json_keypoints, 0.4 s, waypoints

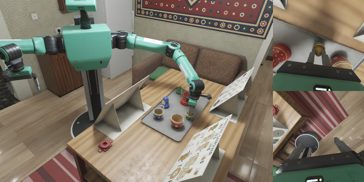R 474 -369 334, 0 0 -100, 0 -100 0, 110. L 620 598 69, 0 0 -100, 72 -70 0, 23. Base. Camera 1390 -51 860, -79 26 -56, 30 95 2
{"right": {"points": [474.2, -369.0, 454.0, 474.0, -303.8, 334.1, 474.0, -433.8, 333.9]}, "left": {"points": [619.7, 597.5, 188.9, 635.1, 582.5, 68.9, 604.0, 612.5, 68.9]}, "base": [0.0, 0.0, 0.000]}

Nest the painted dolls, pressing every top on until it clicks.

{"right": {"points": [474.6, -368.6, 453.9, 474.5, -303.4, 334.0, 474.5, -433.4, 333.8]}, "left": {"points": [619.9, 598.1, 185.9, 642.7, 575.5, 65.9, 596.5, 620.4, 65.9]}}
